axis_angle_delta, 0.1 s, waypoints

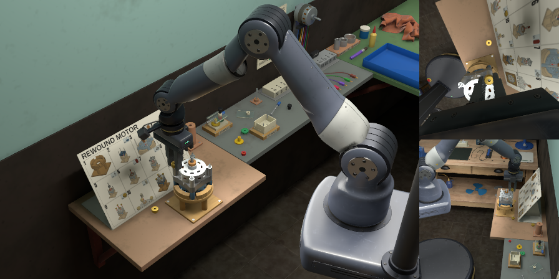R 566 -44 156, 0 0 -100, 91 -41 0, 19. Base. Camera 54 1064 1189, 27 -74 -62, -94 -34 -1

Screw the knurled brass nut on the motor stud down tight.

position: 0.0 0.0 0.0; rotation: 0.01 -0.02 -1.00 15.9; gripper: 0.9
base: 0.0 0.0 0.0
